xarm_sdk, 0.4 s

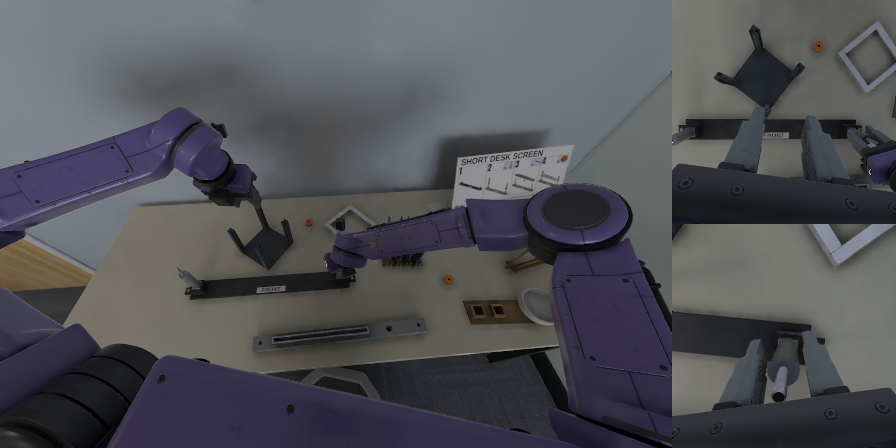R 439 60 91, 27 16 -95, 50 -87 0, 38. L 446 281 323, 35 3 -94, 10 -100 1, 38. Base. Camera 124 13 707, 60 11 -79, 18 -98 0
right.set_servo_cartesian([438.6, 60.0, 90.6, -179.9, -18.5, 30.0])
right.set_gripper_position(344)
left.set_servo_cartesian([446.3, 280.7, 322.7, 179.6, -20.3, 5.8])
left.set_gripper_position(346)
base.move(0.0, 0.0, 0.0)

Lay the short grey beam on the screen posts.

right.set_servo_cartesian([427.2, 52.7, 129.2, -179.9, -18.5, 30.0])
left.set_servo_cartesian([437.7, 250.3, 304.8, 179.8, -18.1, -2.1])
left.set_gripper_position(545)
